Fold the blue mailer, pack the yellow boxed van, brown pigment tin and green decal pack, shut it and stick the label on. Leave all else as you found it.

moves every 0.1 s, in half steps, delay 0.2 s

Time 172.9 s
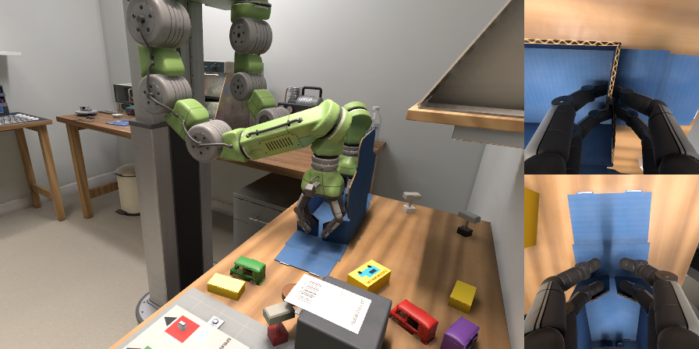C520 R532589414500600500414500551028t519477646i518521646m482522646r482478646e464546445 L563596466501600500550500587000t518502642i518489644m482497640r482510644e509546520

R505500508r500501500
R509500517m500501500
R512500525m500500501
R514498527
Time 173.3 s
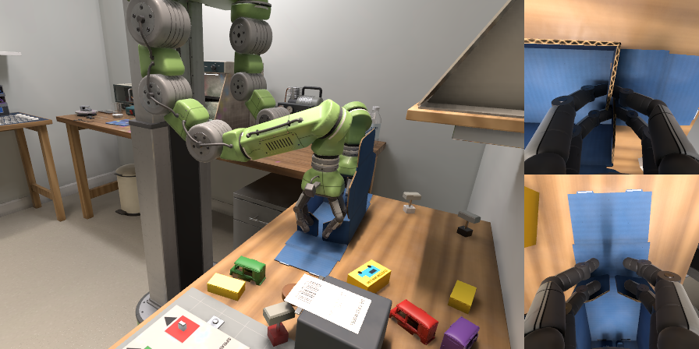C520 R532589414500600500414500551032t519476647i518524647m482526647r482475647e464546445 L563596466501600500550500587000t518502642i518489644m482497640r482510644e509546520

R512498523m500499500
Lm500505500
Rm500499499 Lm500506501
Lm500507500
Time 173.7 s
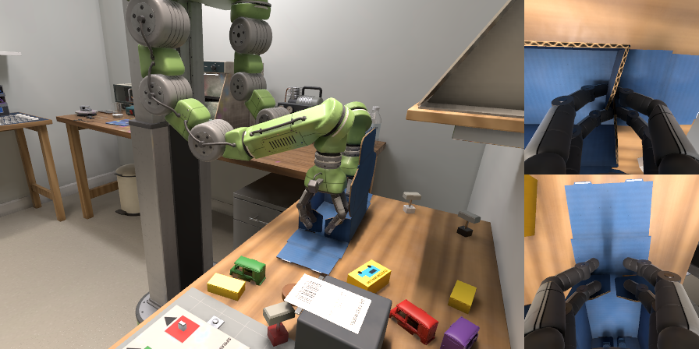C520 R534589417500600499414501551032t519476647i518524647m482525647r482476646e465546446 L563596466501600500550499587000t518503642i518489644m482498640r482512644e509546520

Lm500509499r500487496
Lm500512496r500488496
R500502504 L496514506m500514493
R498502500 L497514508
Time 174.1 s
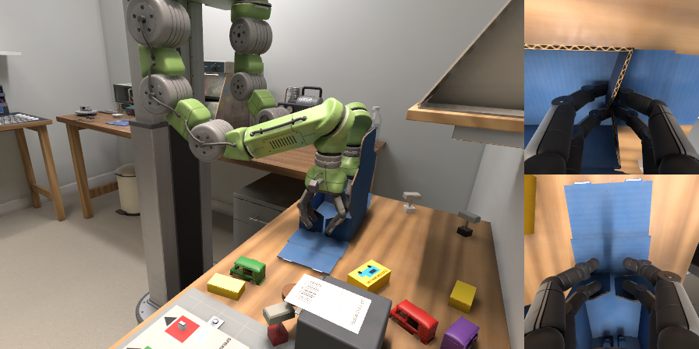C520 R534589418501600500414501551032t519476647i518524647m482524646r482476646e465546447 L563596466501600500550499587000t518503642i518489644m482496644r482510644e509546520

R496502496 L499514510
R496500494 L501514514
R496498496500498500500 L499510512
Rm500501501 L497506508
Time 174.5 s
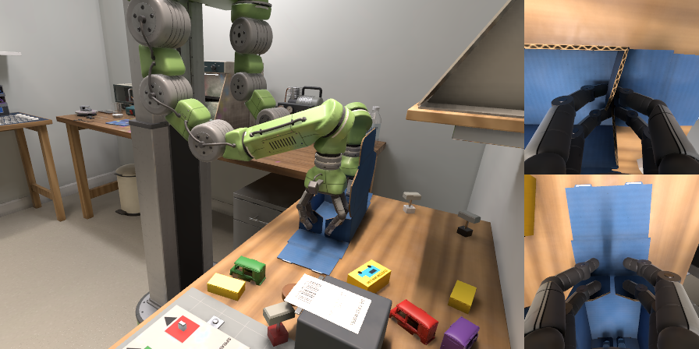C520 R534589417500600500414500551032t519476647i518524647m482524646r482476646e465546446 L563596467501600500550500587000t518502642i518489644m482497644r482510644e509546521

L496504506500500500500
L496500506498500498500
Rm500499500 L496500506
hold
